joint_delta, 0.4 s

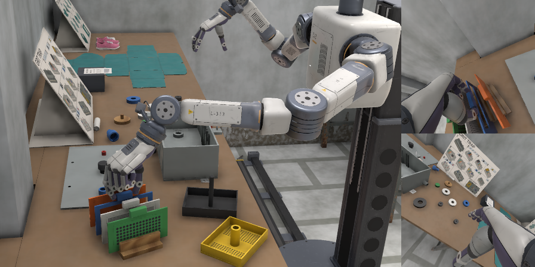R joints -10 57 49 124 70 -100 7, 380 -481 217, 0 0 -100, 100 0 0, 96, tips 15 -12 123, 21 106 124, 4 106 125, -13 107 122, -28 104 102. L joints 76 40 -70 53 54 -61 36, 759 410 111, 0 0 -100, -94 -35 0, 26, tips 15 -18 124, 15 -75 125, 6 -44 74, -10 -40 66, -21 -39 60. Torso joints 654. Base. Camera 792 1525 752, -17 -90 -40, -98 18 3

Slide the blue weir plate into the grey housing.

Rt500500500i500500500r500500500 L498500500499499503501480t502480496i502520496m500500497r500500497l501500497 B500500500
